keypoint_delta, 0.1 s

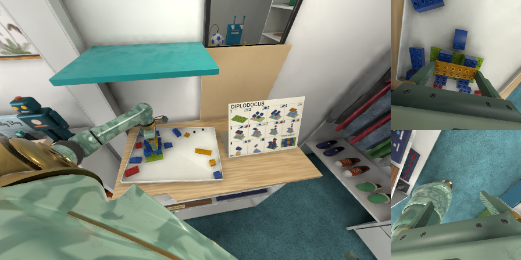R 387 651 -74, 0 100 0, 86 0 -51, 110. L -225 571 447, 1 100 1, 23 1 -97, 95. Base. Head 31 47. Camera 646, 0 73 68, 100 0 0

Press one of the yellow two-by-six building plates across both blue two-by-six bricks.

R500500500 L500501500497501509502501490 B500500500 E499500
